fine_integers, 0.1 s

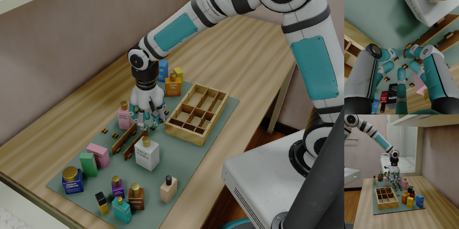R 457 301 847, 0 -1 -100, 88 48 -1, 31, tips 0 -24 146, 23 -7 147, 14 19 147, -14 19 147, -22 -7 147. Base. Camera -215 538 1545, 66 -31 -69, -42 -91 1
45741,30113,84658,16091,26973,-152,3143,0,-2367,14645,2255,-685,14673,1387,1937,14673,-1405,1903,14650,-2231,-724,14658,0,0,0

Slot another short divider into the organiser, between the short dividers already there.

45632,31513,83383,14604,27823,-36,3142,0,-2377,14645,2219,-644,14669,1440,1955,14699,-1329,1827,14648,-2273,-662,14656,-22,12,1
